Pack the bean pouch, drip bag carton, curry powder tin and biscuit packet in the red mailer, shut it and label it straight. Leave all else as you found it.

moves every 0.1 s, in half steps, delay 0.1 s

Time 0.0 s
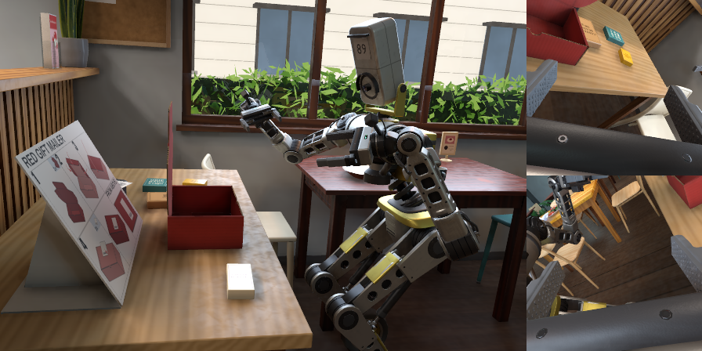C514 R503552646527517405408532479110e538590720 L540551535411522540529459587110e627601511

hold
R504504501506508498500 L477508492504496499500
R514508504516518497500 L442522479507488496497
R516512506522524496500 L416532470511482495500
R516512506522526496500 L407536467515478494496
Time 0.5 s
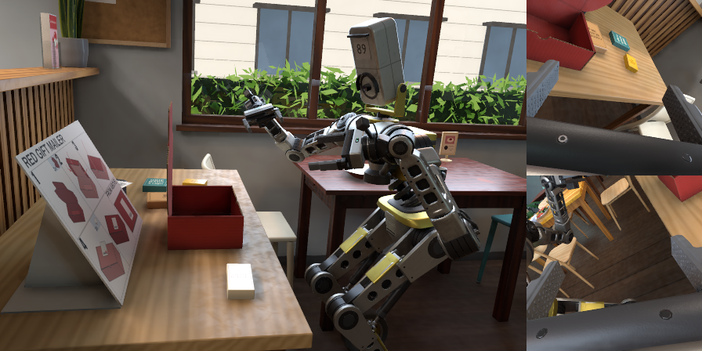C514 R505553647520524405407534489110e541589723 L532554532409522536523455586107e627599510

R514512506522528496500 L402536464516476491500
R515510508524528495500 L400536465518474489495
R513510509523528493500 L398534465518474489500
R513512509521526494500 L401530467517472487500e437452469
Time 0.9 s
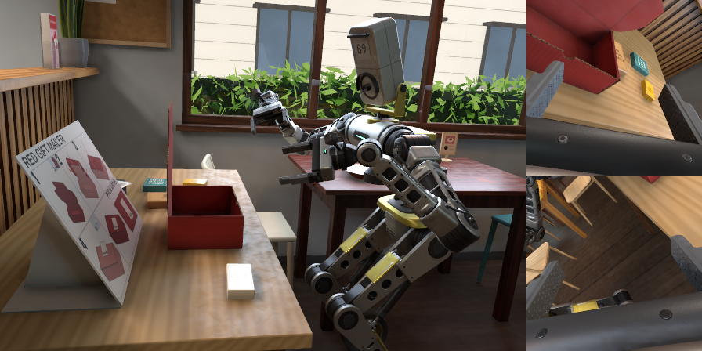C514 R508555648501539408409538515110e548583733 L511562525406525523505444583098e622591504

R513512509520524496500 L406526469516472485496e416478485
R513510509520524496500 L409520473514472485500e396510507
R513508509520524496500 L409512481514474483495e381518522
R513510509522526496500 L408498491515474479500
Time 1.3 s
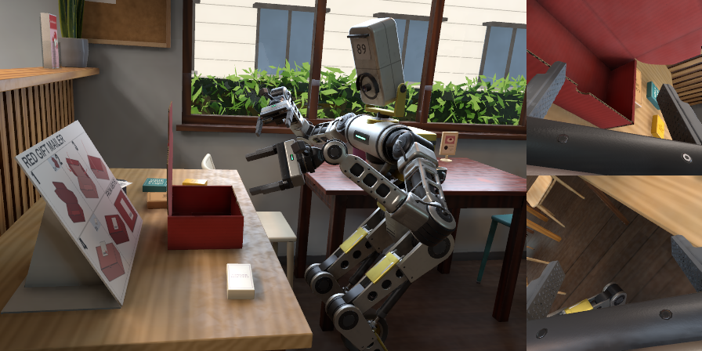C514 R511558650486553416415537538110e553575740 L490568519406534507482436574089e604587501

R517510510524526495500 L416480506514474477496
R520512511523526493500 L442454523512472476500
R518510511519524494500 L475434536510472476496
R510506507510514497500 L505426544509474474500
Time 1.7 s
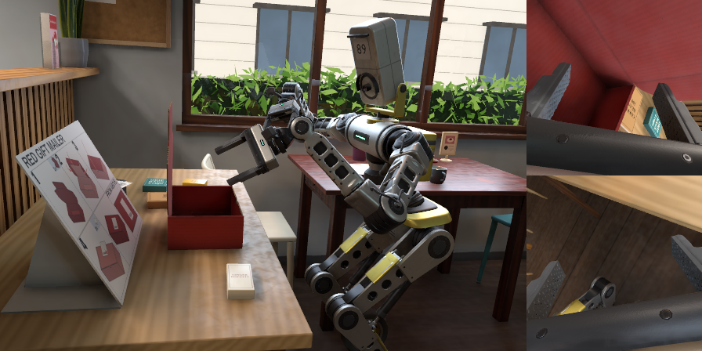C514 R515560652473567431426532559110e556565743 L476561522413550494458434562081e577584508

L527434544507474473496
L550452542507474473500e456424513
L565480531504474472496e488432493
L576516511504476472500e516448477
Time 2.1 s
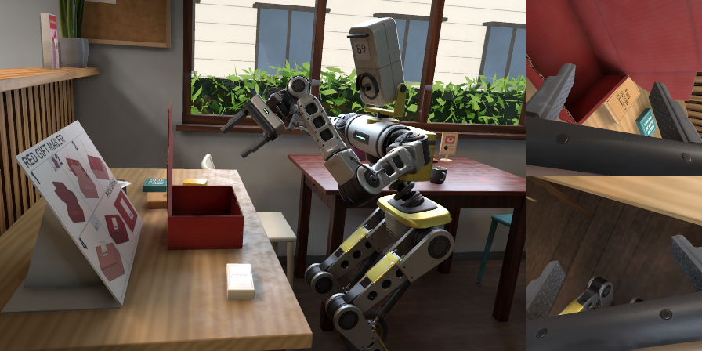C514 R515561653471569433428531563110e556564743 L483549531427566481435442548073e562569513

L577546498504476472500e534466467
L573564487502476470500e544472464
L567572480502476470500e543474469
L564574477500476471500e544474471
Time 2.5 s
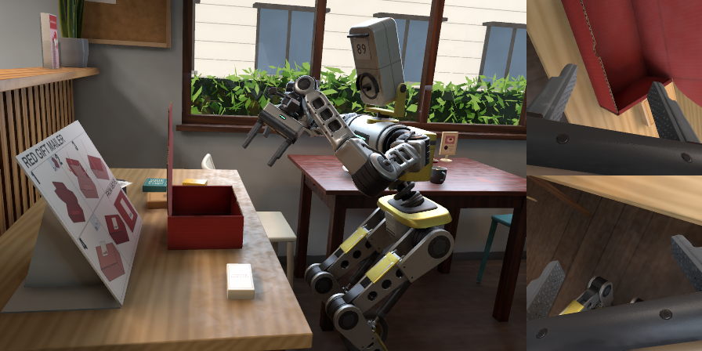C514 R515561653471569433428531563110e556564743 L499559530447579471416457534073e568560507

R500500500 L562578476500474471500e542476473
L559578474500474471500e537480477
L557578473498474473500e535480486
Re498502499 L555572474499476475500e529484485
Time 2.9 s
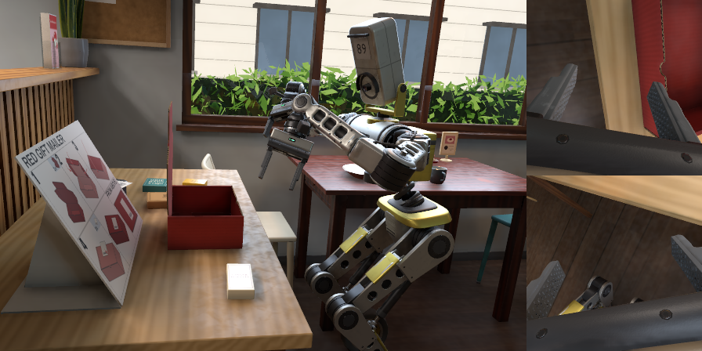C514 R515561653471569433428531562110e556563743 L512576524471588462404476517073e577555501

L546560478498480480500e524492489
L526534488e510496497
hold
L501500502502500499500
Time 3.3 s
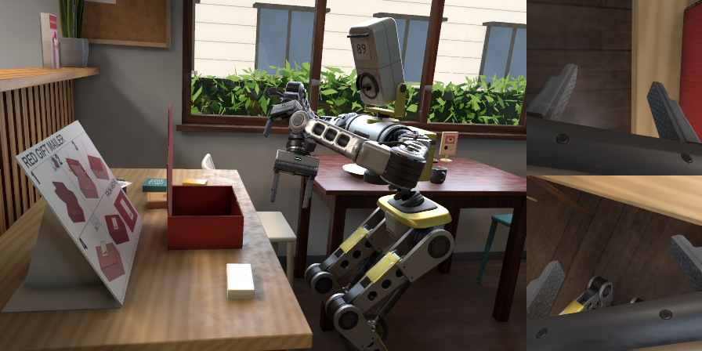C514 R515561653471569433428531562110e556563743 L520586521486590458401487506073e582553499

hold
hold
B498500502
B489500510
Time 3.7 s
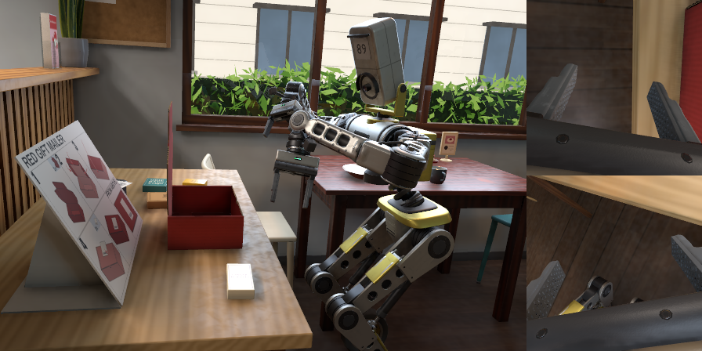C514 R515561653471569433428531562110e556564743 L520586521486590459401487506073e582553499

B474499524
R504498499501500502500 L504498499 B459499538
B448498548
L503498497 B444498552
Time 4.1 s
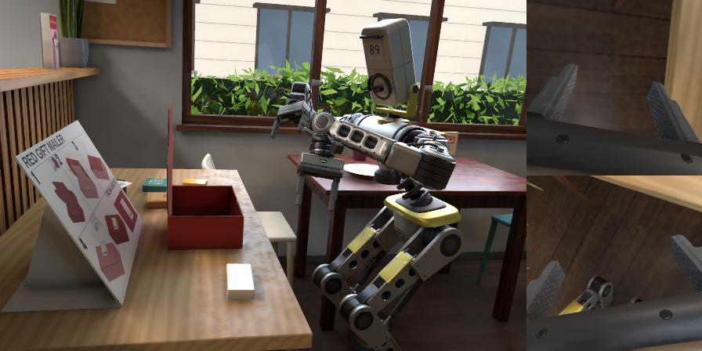C514 R526561647477569431423530556110e558564742 L541586517489590458401487497073e599553500

B445497551
L500500500 B452498544
B464499534
L496502501 B479499520
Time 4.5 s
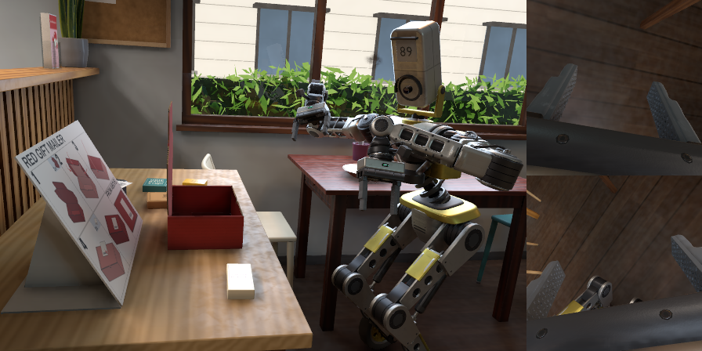C514 R545560641486569429416530545110e563564739 L579586514495590457402487483073e641553506

B495499509
R496502501 B508500509
L498502499 B518501519
B525501532
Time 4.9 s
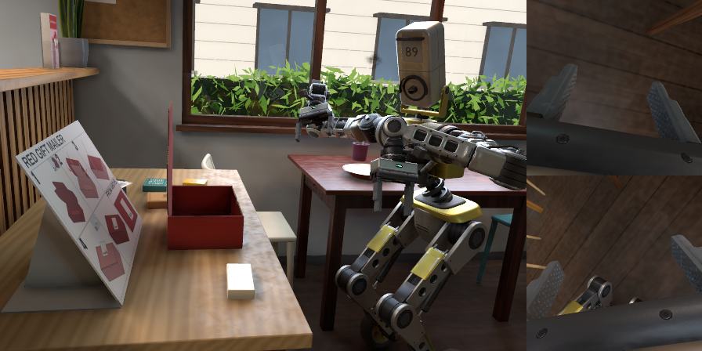C514 R546561638489569428414530541110e563563737 L584586512497590457403487480073e650553508

B532501544
L502500499 B539502554
R499500498 B545503562
B550503569
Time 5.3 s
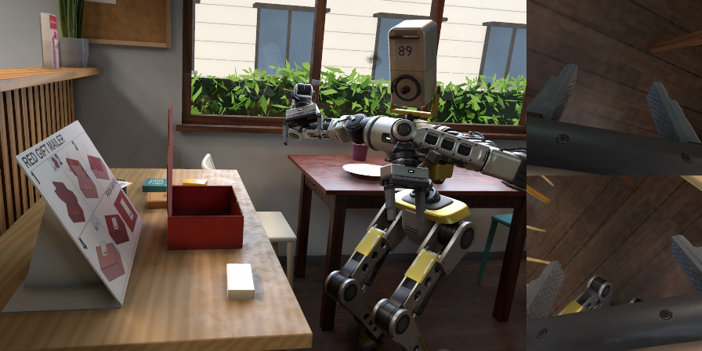C514 R534561617500569427409530529110e540563720 L590586497503590457407487466073e655553502

R499500498 B554503574
B557504577
B558505578
B557505578
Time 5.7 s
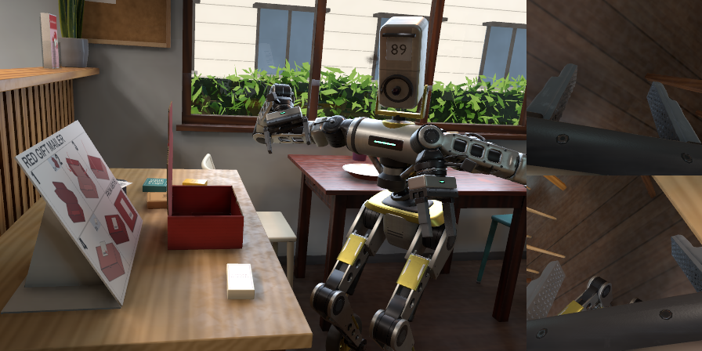C514 R521561579516569429405530508110e505564682 L602586475512590458417487446073e664553495

R502500499 L502500499 B556504576
B553503573
B549503567
L500500500 B543503559
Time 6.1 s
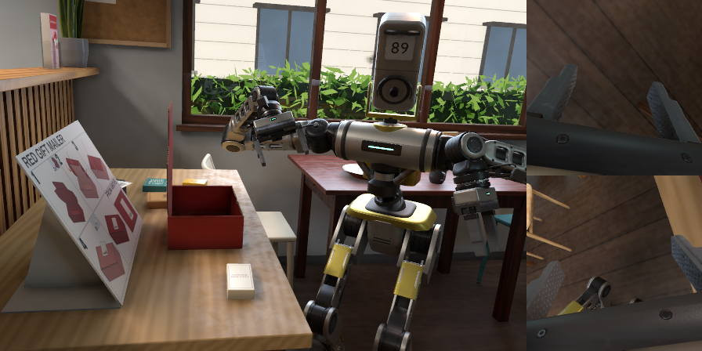C514 R517561539531569435406530487110e478564635 L620586456521590462431487429073e676553489

B537502550
B530501541
R499500502 B522500530
L498500501 B513500518
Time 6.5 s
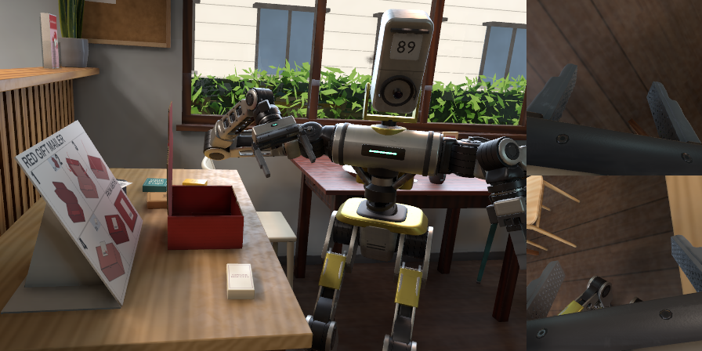C514 R520561514540569440408530474110e466564600 L633586446527590466441487420073e685553487

B506500506
R499498502 L498498501 B509500493
B521500479
B537499465
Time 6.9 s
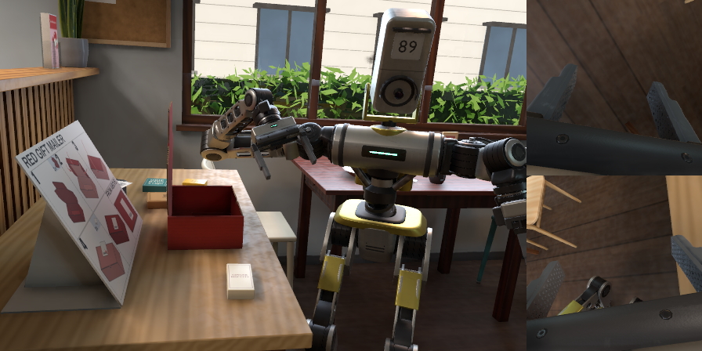C514 R518560510540569440408530473110e464563593 L632586443527590466442487420073e685553485

L497502497 B549498454
R498502501 B557497447
L498500499 B560497443
R500500500 B560497443
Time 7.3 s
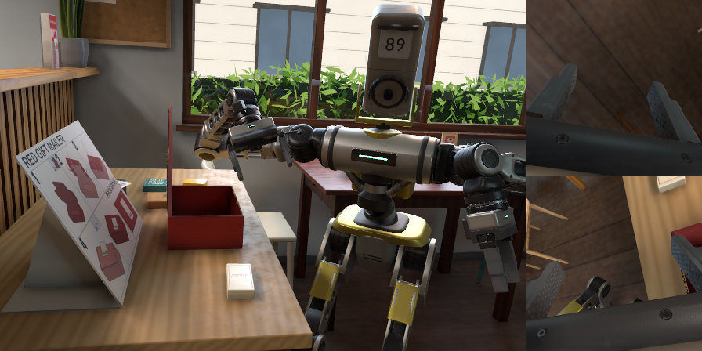C514 R501561502531569434406530486110e460563593 L604586419522590462431487429073e665553456

L498500501 B555497447
B547498455
B535499466
L502500501 B521499479
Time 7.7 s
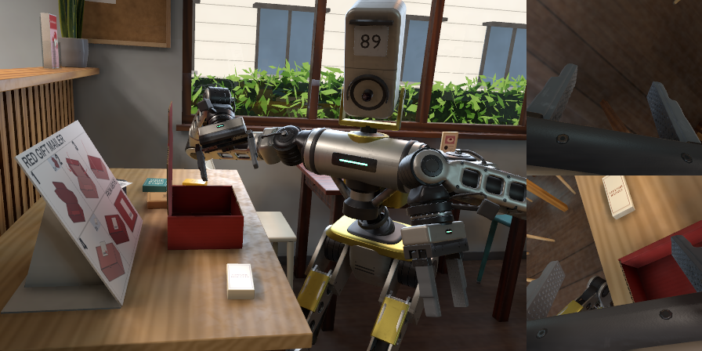C514 R481561496522569431405530500110e454563592 L570586399516590460421487440073e634553425

L504498501 B507499491
R502498501 L505498503 B498500492
B494500482
R500500500 L498500501 B493501468
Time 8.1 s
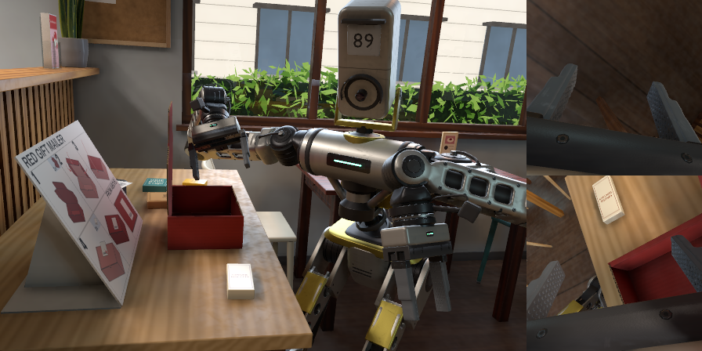C514 R478560497519569430405530504110e453563593 L564586397514590459419487443073e626553418

B491501456
B489501447
R501500502 L500500500 B487500438
R499500502 L498500501 B486501431
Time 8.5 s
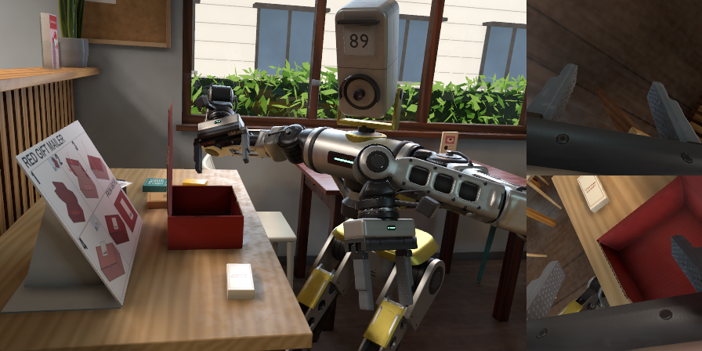C514 R477561514509569428406530517110e464563610 L547586402509590457412487454073e615553415

B485501426
B484501423
B483501422
B483501423
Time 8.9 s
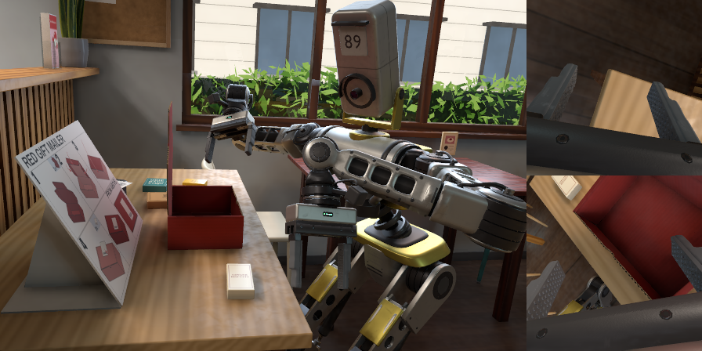C514 R479561540493569428412530538110e488563636 L523586416499590457404487475073e592553413

B484501426
B485501431
B486501437
B488501446
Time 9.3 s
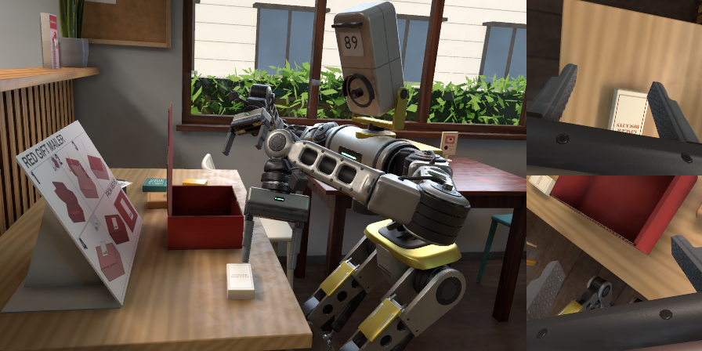C514 R487561564477569431423530556110e517563657 L503586434490590458401487496073e569553417

B491501456
R499500498 B493500467
L501500498 B495500478
B498500490
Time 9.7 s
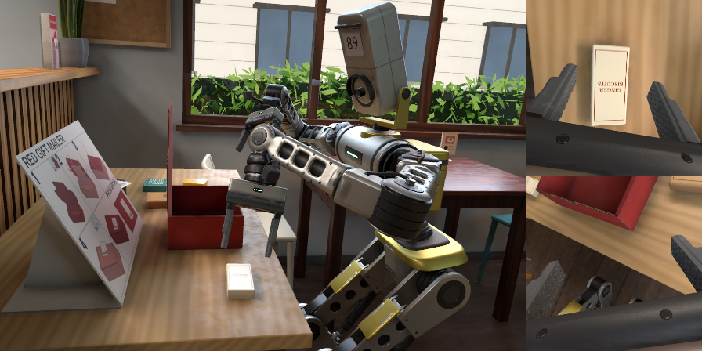C514 R494561577469569434430530565110e537563666 L494586445485590459401487509073e556553421

R499500498 L501500498
hold
hold
R500500500
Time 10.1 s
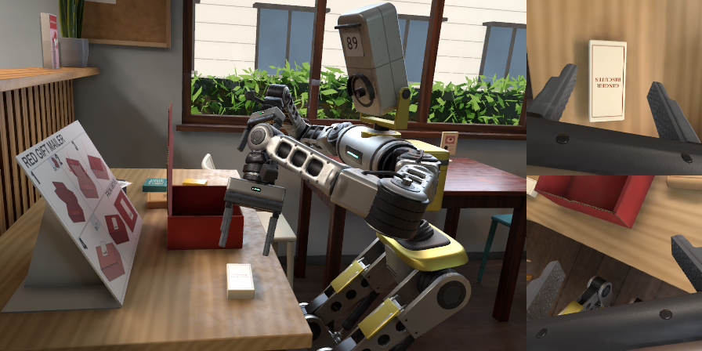C514 R495561578468569435431530565110e539563667 L494586446484590460401487510073e555553421

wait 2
R468516497506508498500
R433532492513516496500
R413540488517522495500
R409542487520524496500
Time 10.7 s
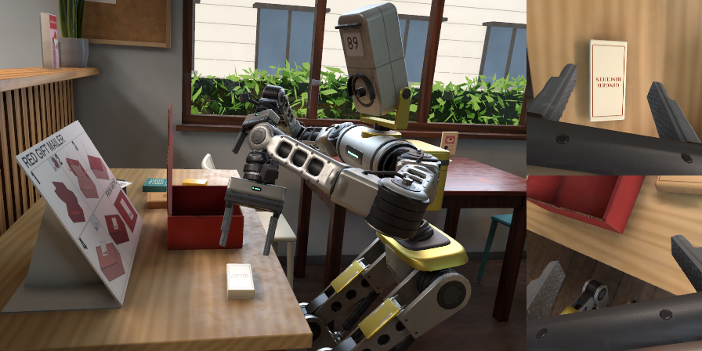C514 R488564577466572440435528570110e532567663 L494586446484590460401487510073e555553421

R409544489522526496500
R411544488524528495500
R413542488524530495500
R413542488521528494500
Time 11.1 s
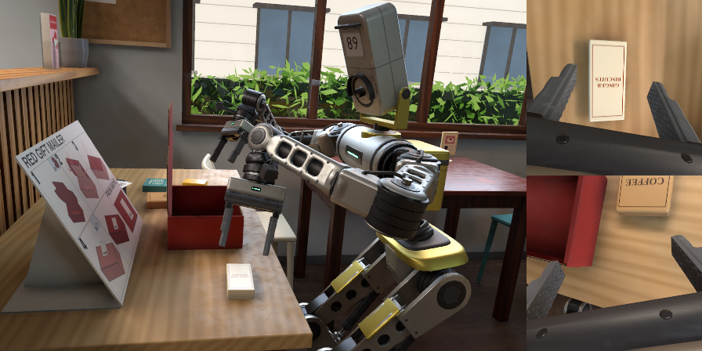C514 R469573574460581458450518585110e516570650 L494586446484590460401487510073e555553421

R411542487521528494500
R410542485522526496500
R420538484518522497500
R433532486514518498500
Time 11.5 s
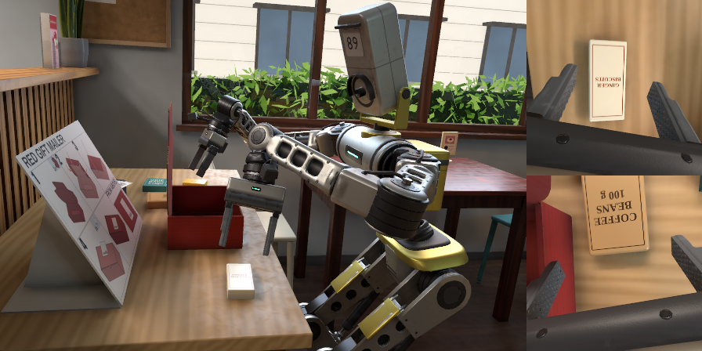C514 R450582571458588480468506595110e505570636 L494586446484590460401487510073e555553421

R460518493
R487506498502504501500
hold
hold
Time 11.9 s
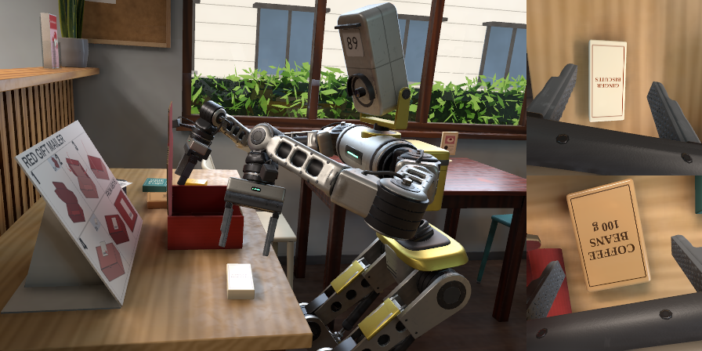C514 R441586569457590490476500597110e501569628 L494586446484590460401487510073e555553421

R486526494
R475550486
R480562487
R490556495
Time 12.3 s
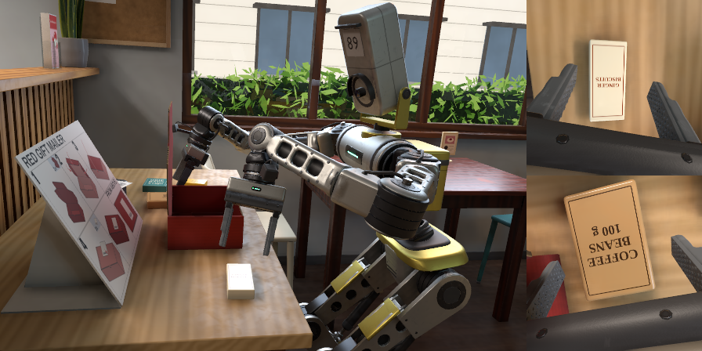C514 R438592568457590490476500597110e501571627 L494586446484590460401487510073e555553421

R496548499
R498534501
R500518500
hold
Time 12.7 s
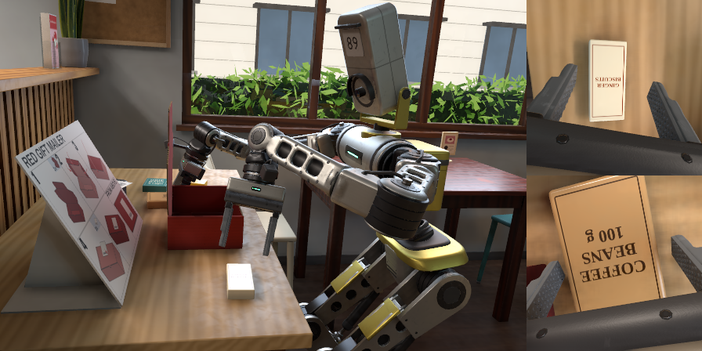C514 R437602567457590490476500597110e502575627 L494586446484590460401487510073e555553421

hold
R500500500500500500461
hold
hold
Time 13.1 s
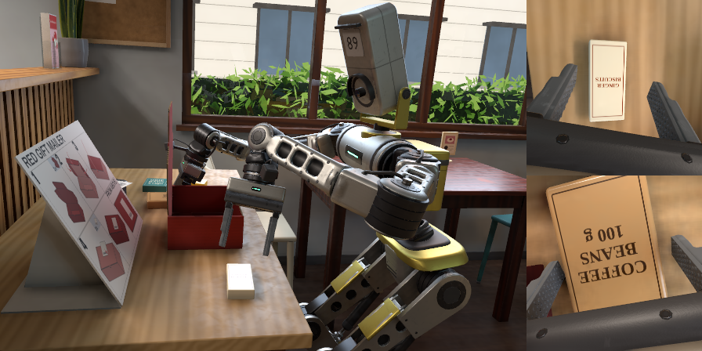C514 R437602567457590490476500597105e502576627 L494586446484590460401487510073e555553421

hold
R500498500
R500484500
R500464500
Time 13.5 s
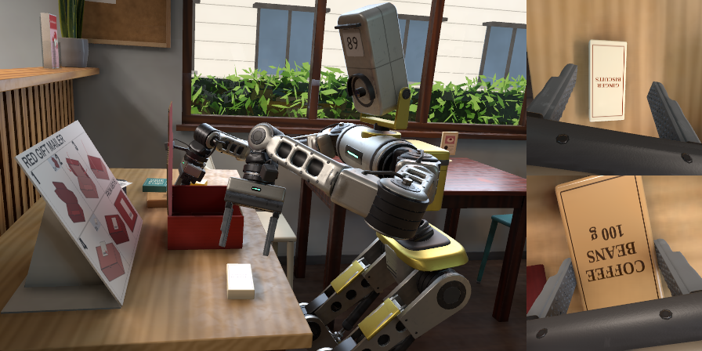C514 R437602567457590490476500597076e502576627 L494586446484590460401487510073e555553421

R500446500
R500444500500500500494
R500462500
hold
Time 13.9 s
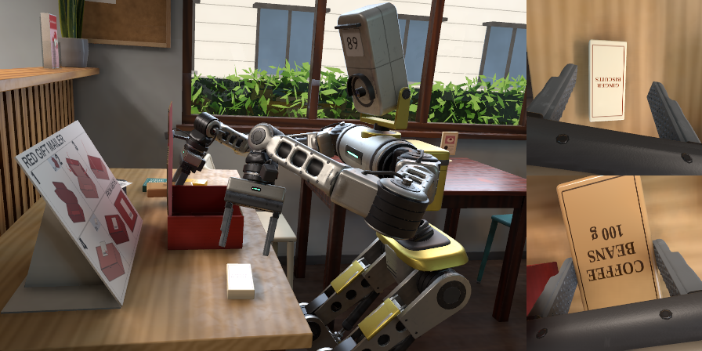C514 R437593567457590490476500597075e501571626 L494586446484590460401487510073e555553421

R500498500
hold
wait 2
R532480516
R567460528501502502500
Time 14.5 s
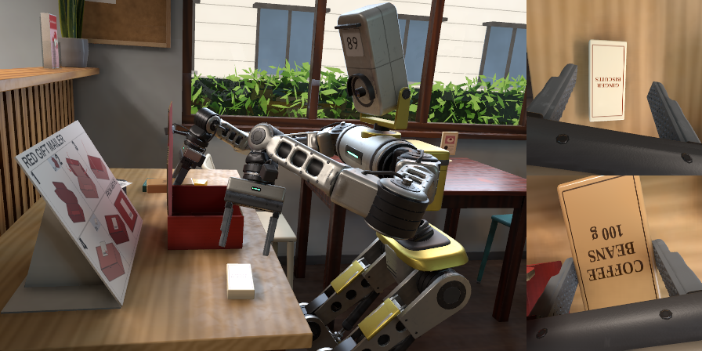C514 R437591567457590490476500597074e500571626 L494586446484590460401487510073e555553421

R587448533501502504500
R590446522503500503500e517466545
R589442497503500503500e506440527
R584442467e492428502
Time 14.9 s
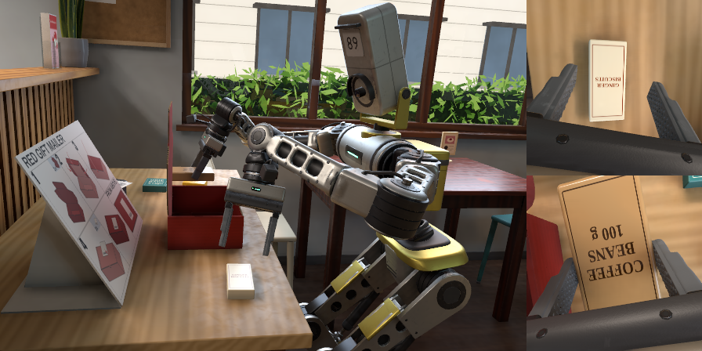C514 R453581572455589491477498597074e504567635 L494586446484590460401487510073e555553421

R566452435502502499500e478420469 Le500506500
R547462411e471416442
R530474395499504498500e472414425
R518488391498504499500e477426415
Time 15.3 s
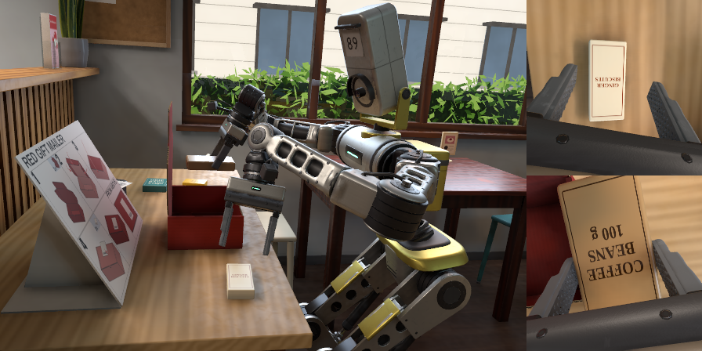C514 R467571560454588493478496598074e500551630 L494586446484590460401487510073e555554421

R500508394497504497500e479462412
R484530403497504497500e480498416
R474562424497504497500e483526436
R474586445e488542460
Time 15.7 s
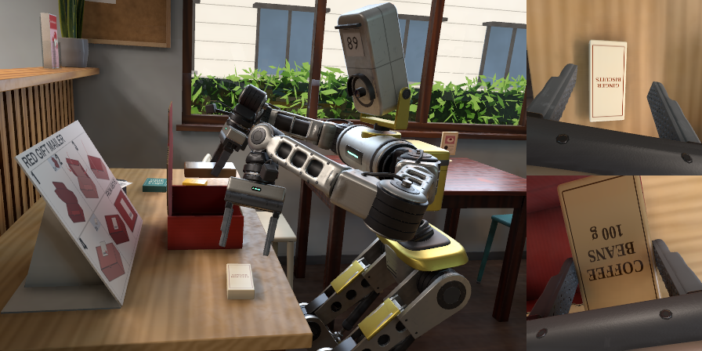C514 R468572538456589494482498598074e495541611 L494586446484590460401487510073e555554421

R483600470498502499500e492550479
R492604488
R498588499
R501566502498498501528
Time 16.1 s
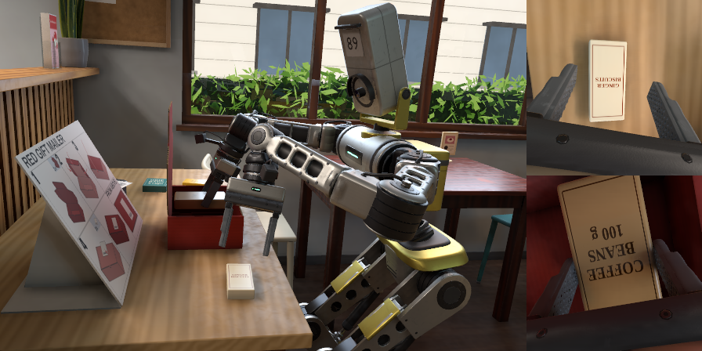C514 R464592530457590493484499599074e494551605 L494586446484590460401487510073e555554421

R501534502
R501512502500500500500
R500502500
hold
